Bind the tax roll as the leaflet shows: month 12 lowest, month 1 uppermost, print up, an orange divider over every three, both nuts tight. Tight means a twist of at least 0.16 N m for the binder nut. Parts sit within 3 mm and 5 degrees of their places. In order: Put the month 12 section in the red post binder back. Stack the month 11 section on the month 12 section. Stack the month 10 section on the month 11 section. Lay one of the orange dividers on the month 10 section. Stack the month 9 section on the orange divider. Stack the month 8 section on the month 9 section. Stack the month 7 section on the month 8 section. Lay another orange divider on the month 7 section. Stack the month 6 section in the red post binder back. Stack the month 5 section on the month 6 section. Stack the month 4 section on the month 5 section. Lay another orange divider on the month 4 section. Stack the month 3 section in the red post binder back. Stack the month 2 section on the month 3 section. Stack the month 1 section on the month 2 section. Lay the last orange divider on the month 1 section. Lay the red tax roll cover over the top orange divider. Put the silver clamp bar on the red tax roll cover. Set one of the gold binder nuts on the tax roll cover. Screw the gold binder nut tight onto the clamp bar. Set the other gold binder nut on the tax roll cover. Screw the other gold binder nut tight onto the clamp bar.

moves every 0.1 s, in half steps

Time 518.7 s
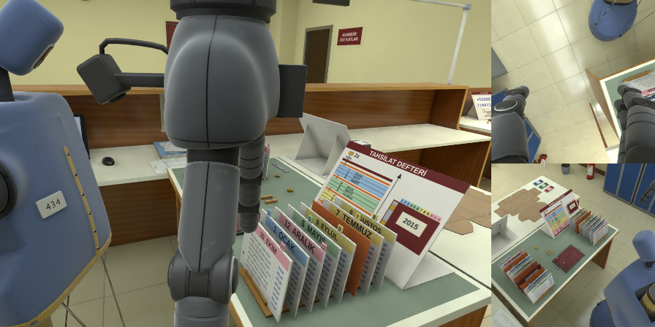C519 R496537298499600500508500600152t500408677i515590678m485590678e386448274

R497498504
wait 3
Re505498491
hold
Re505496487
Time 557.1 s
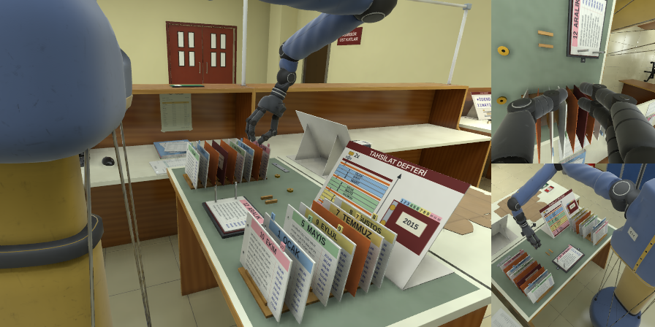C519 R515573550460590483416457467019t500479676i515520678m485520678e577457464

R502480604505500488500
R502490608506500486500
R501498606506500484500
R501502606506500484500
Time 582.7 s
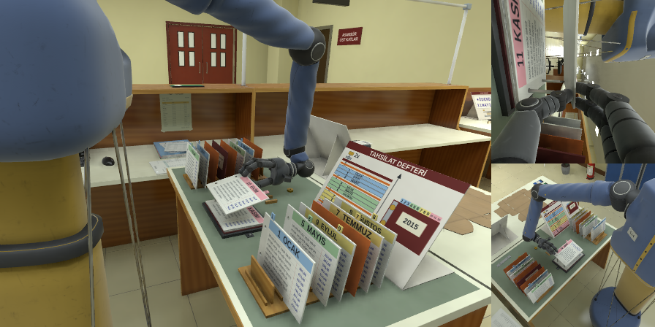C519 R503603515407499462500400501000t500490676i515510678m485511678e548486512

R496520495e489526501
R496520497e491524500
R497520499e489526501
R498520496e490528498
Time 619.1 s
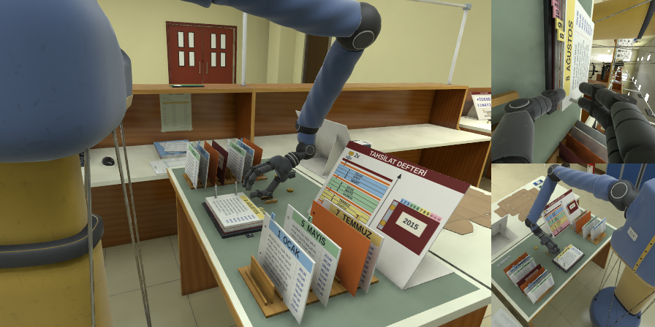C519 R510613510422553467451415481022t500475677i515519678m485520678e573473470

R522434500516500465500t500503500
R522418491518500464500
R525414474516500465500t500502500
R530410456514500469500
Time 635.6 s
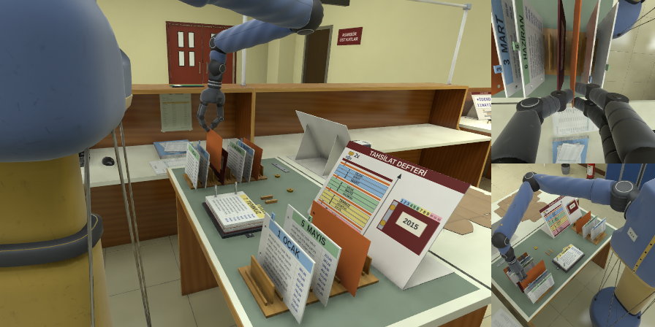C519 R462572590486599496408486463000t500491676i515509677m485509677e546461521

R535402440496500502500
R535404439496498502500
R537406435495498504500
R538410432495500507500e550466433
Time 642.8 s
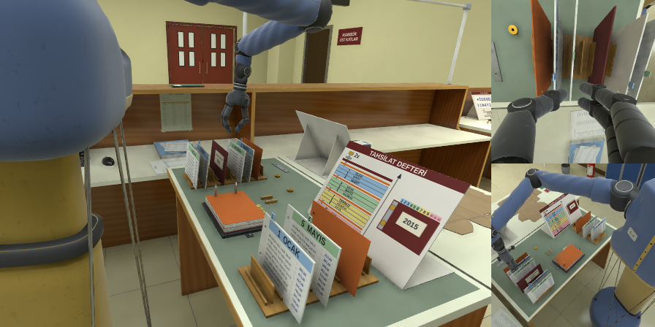C519 R488578602487599493408485463019t500479677i515520678m485520678e551460515

R472550543e454514551
R486554512e477526522
R495546494e490524507
R497528490
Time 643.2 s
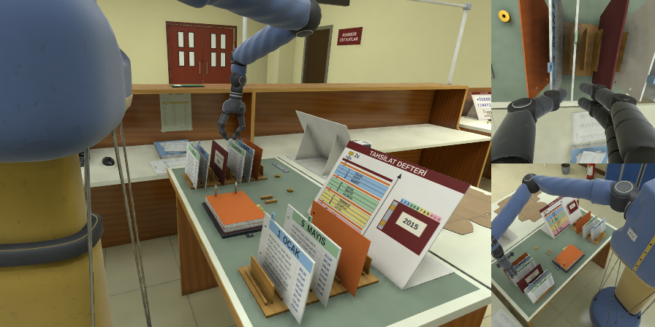C519 R485588605488599493408486464019t500479677i515520678m485520678e545463522

hold
hold
hold
R497502499502500499500t500504500i500496500m500495500
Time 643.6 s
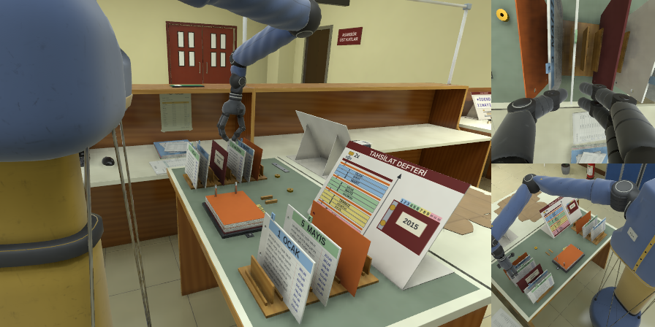C519 R485589605488599494408487464019t500479677i515520678m485520678e545463522

R497506499503498501500t500505500i500495500
R499510498503498501500t500505500i500495500m500495500
R499508498t500505500i500495500m500494500
R499506498t500505500i500495500m500494500
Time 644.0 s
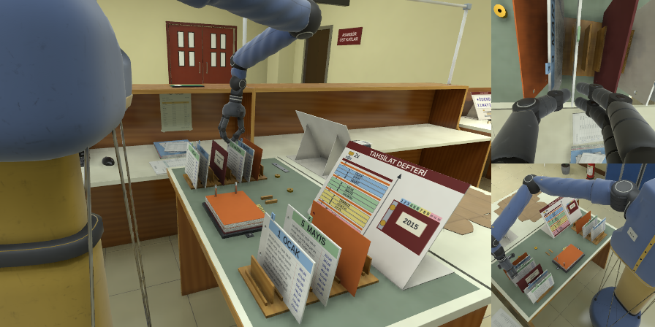C519 R485592605488599495408487463005t500485677i515514678m485513678e545465522

R496502497t500505500i500495500m500494500
R496500497t500505500i500494500m500494500
Rt500504498i500497498m500496498
Rt500513493i500490495m500489494
Rt500522488i500484492m500483491
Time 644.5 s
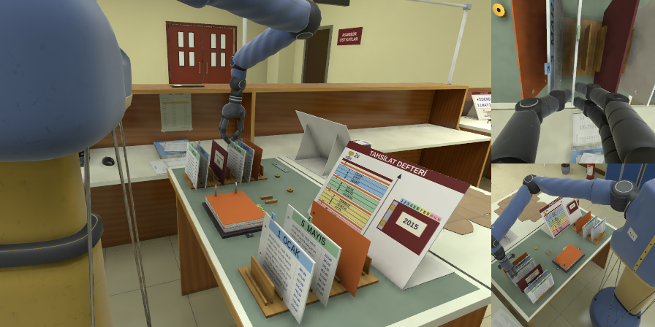C519 R485592605488599495408487463000t500488676i515510678m485510678e545465522

R499494498t500524487i500482491m500481491
R502476499
R504454498
R509430491
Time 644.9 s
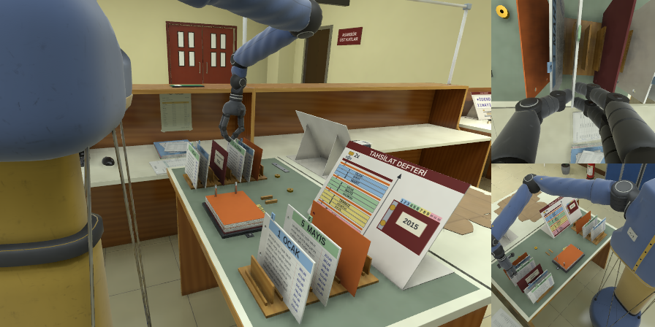C519 R486588606488599495408487463000t500489676i515510678m485509678e546463521

R516414483498500501500
R525406465497500504500e532462466
R528404453e539460457
R533406444
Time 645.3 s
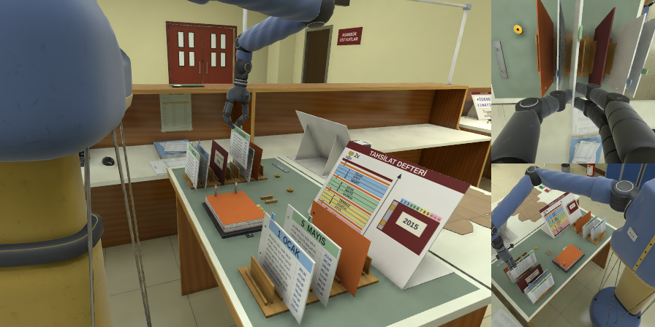C519 R491570600486599496408485463000t500489676i515510678m485509678e553455513

R534406441496500502500
R534408441
R533414439495500504500e537472444
R534432428491500513500e539466434
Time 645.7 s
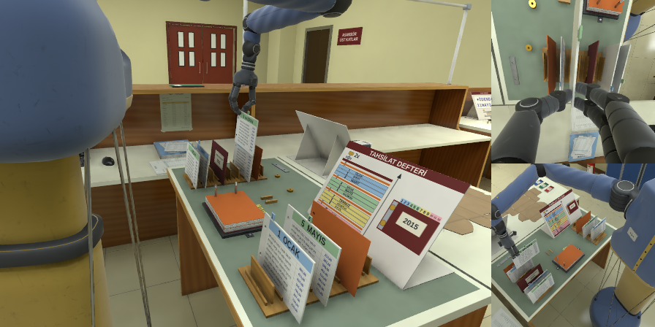C519 R498552588484599495409484463000t500489676i515510678m485509678e562449499

R537450413488498521500e543478419
R538476404485498529500e542490413
R534496401484500535500e534504414
R530504403483500537500e532510420
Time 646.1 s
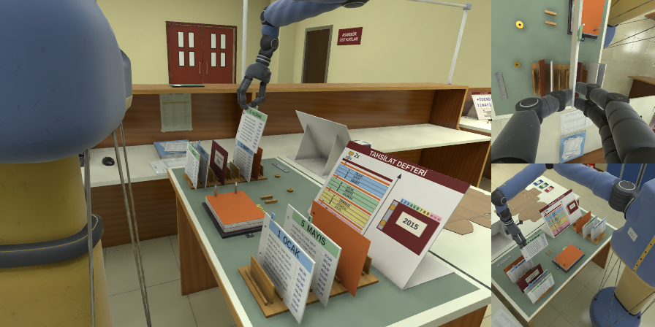C519 R505546569466593487414464465000t500489676i515510677m485509678e572446480

R525512405483498537500
R520520408483498537500
R514530411483500537500
R507544414484500537500
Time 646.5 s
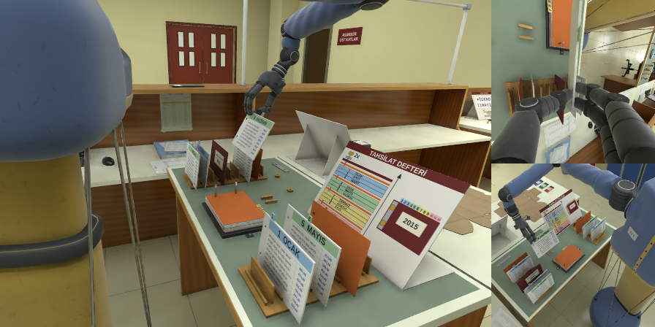C519 R509550550444579477427439470000t500490676i515510677m485510678e577450465

R501554420484500537500
R494564420484500537500
R490570425484500537500
R487574428484500537500
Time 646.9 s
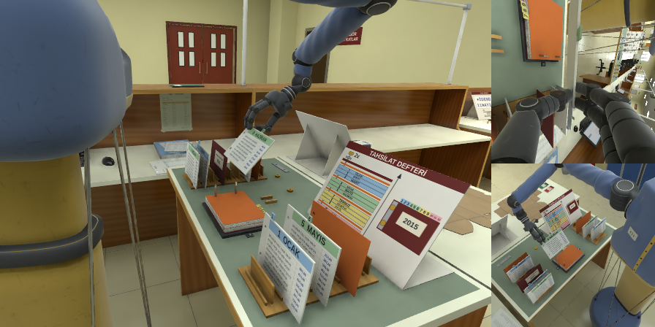C519 R508562534425559470445420477000t500490676i515510677m485510678e578453462

R488576435484500537500
R489576445485500534500
R489576454485500534500e469544586
R490574465485500532500
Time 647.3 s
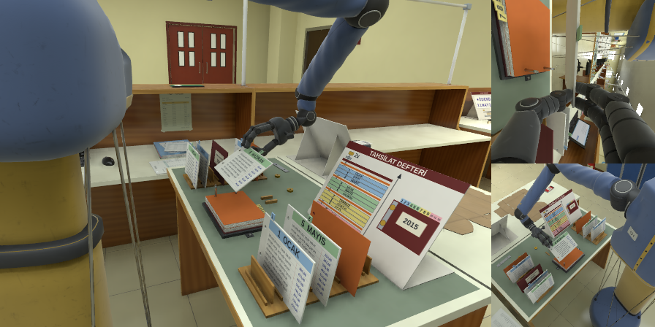C519 R505578522413534464468406487000t500490675i515510677m485510678e574461474

R491570473486500531500
R489572474487500529500e432566620
R489572478487502529500t500521489m500480490e423570625
R491560482487500524500e421566608
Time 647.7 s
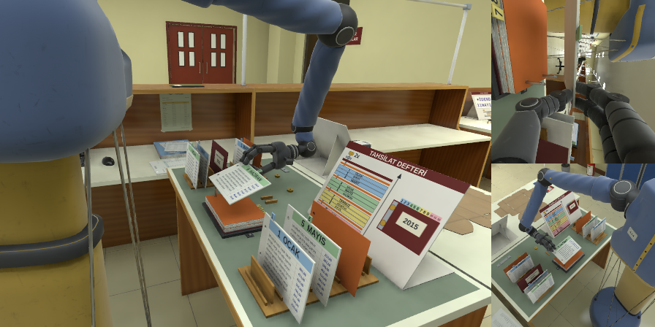C519 R504593517408510463490401497000t500490675i515510677m485510678e562474496

R490544485491500518500e438558577
R494524487495500512500e462540541
hold
R497498495
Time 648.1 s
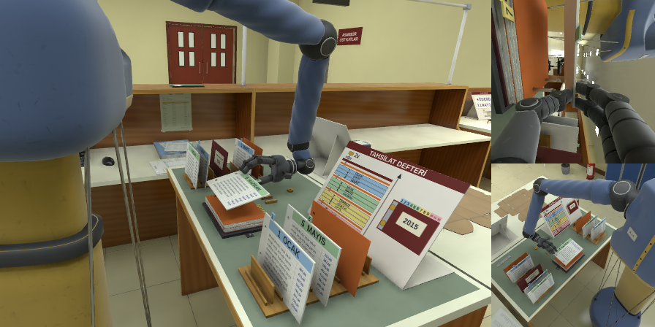C519 R504600516407499462500400501000t500490675i515510677m485510678e554481505

hold
hold
R496508497
R496518495499502498500
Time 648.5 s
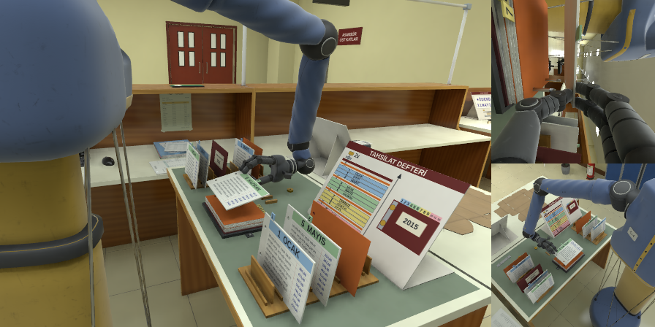C519 R503600516407500462500400501000t500490675i515510677m485510678e554482505

R496522495
R497520495500502500500
R496520497e489526505
R498522496e490526503
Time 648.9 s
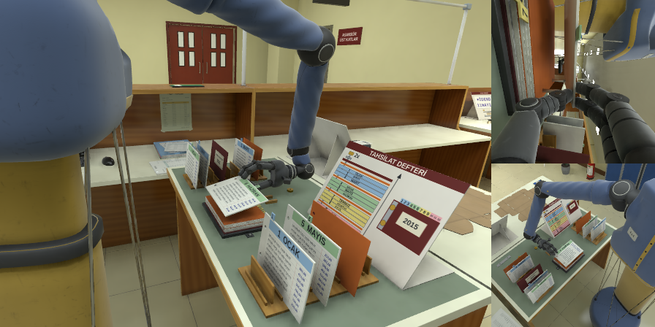C519 R503605515407500463500400501000t500490675i515510677m485510678e553486504

R498522496
R496518497
R496512497
Ri500483492m500479489
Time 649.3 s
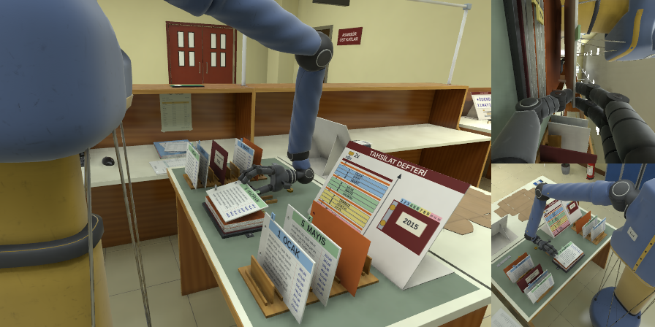C519 R503610515407500463500400501000t500490675i515510677m485510678e552490504

hold
hold
R496500495504500489500t500511495i500491496m500489495
R496504495508500480500t500501500i500499500m500500501
